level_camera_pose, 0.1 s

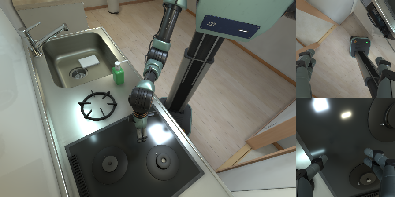R 18 637 263, -1 100 -9, 31 -8 -95, 80, tips 0 -49 146, 12 48 147, -12 48 147. L 654 288 349, 0 100 0, -98 0 22, 126, tips 0 75 145, 12 -74 147, -12 -74 147. Camera 1574, 9 81 58, 99 -10 0
R504659316499600491531492405080t500500500i500500500m500500500 L664572337500600500402500522126t500500500i500500500m500500500

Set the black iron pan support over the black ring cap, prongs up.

R498659321498599489503490401080t500499500i500501500
